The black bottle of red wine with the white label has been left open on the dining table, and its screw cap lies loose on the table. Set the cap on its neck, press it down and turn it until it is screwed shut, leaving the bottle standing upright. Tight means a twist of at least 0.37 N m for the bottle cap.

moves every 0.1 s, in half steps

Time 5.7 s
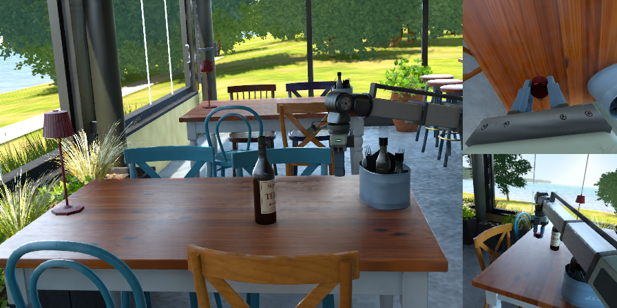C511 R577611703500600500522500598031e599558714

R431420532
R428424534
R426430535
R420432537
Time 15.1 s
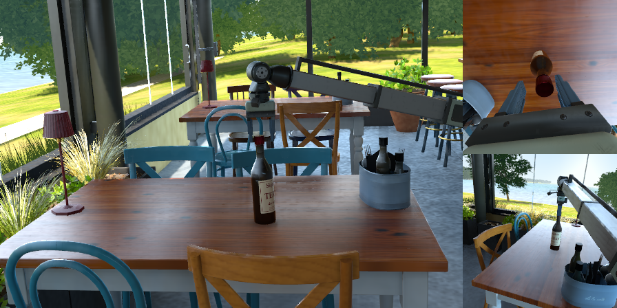C511 R520587729500600500400500501060e543537736

R500434500
R500420500
R500422500
R500432500
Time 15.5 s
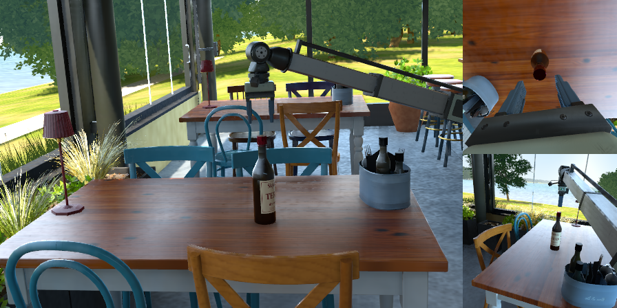C511 R520571729500600500400500501060e543523736

R498452501
R500470500
R500486500
hold
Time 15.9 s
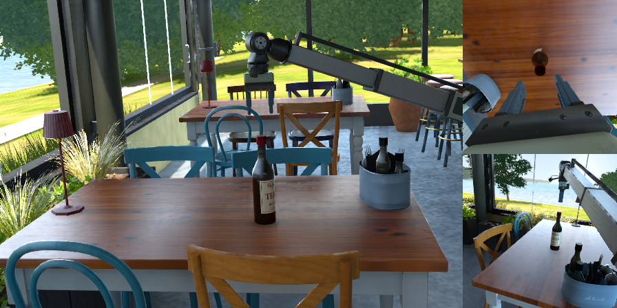C511 R520565729500600500400500501060e542516736

hold
hold
hold
hold
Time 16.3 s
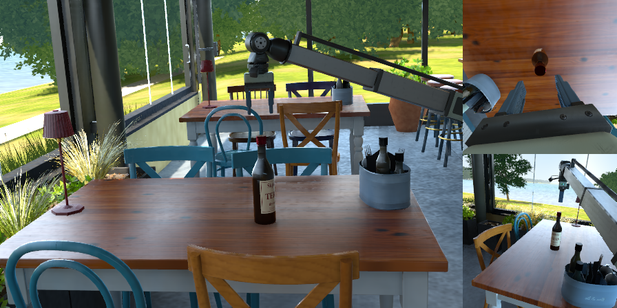C511 R520565729500600500400500501060e542516736

hold
hold
hold
hold
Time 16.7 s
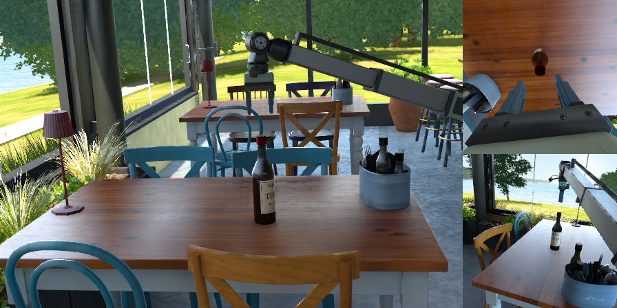C511 R519565729500600500400500501060e542516736

hold
hold
hold
hold
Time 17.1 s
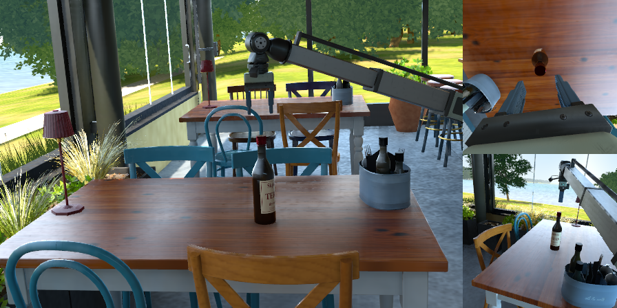C511 R519565729500600500400500501060e542516736

hold
hold
hold
hold
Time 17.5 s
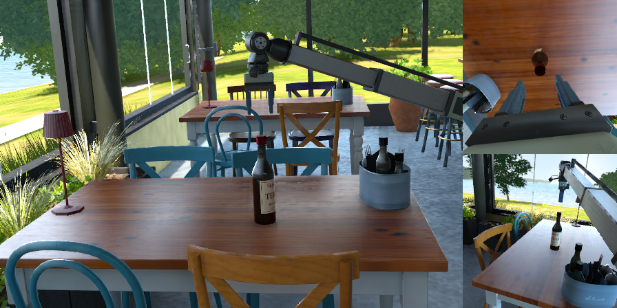C511 R519565729500600500400500501060e542516736

done
